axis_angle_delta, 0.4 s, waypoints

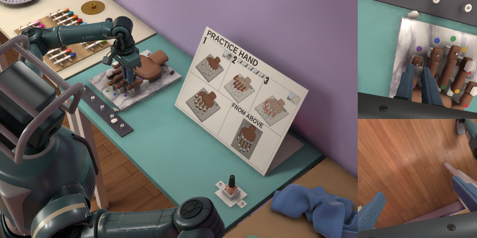R 57 -589 950, 0 0 -100, 0 100 0, 110. L 397 405 869, 0 1 -100, -26 97 1, 13. Base. Camera 32 -912 2045, 27 65 -72, 91 -41 -3

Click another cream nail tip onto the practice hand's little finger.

left position: -0.1 -0.1 -1.5; gripper: 0.8
base: 0.0 0.0 0.0
